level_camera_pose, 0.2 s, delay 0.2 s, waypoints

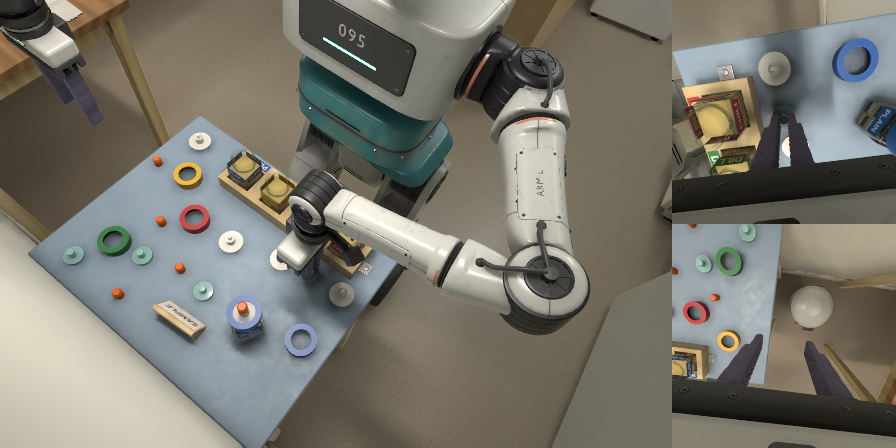R -410 621 546, 0 100 0, -80 0 60, 66. L 16 764 306, 0 100 0, -60 0 -80, 13. Base. Camera 800, 8 88 46, 100 -9 0
R397655387500600500420500560066 L504691326500600500440500420013 B500500500

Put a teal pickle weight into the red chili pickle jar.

R398655387500600500420500560066 L506671328500600499440500420010
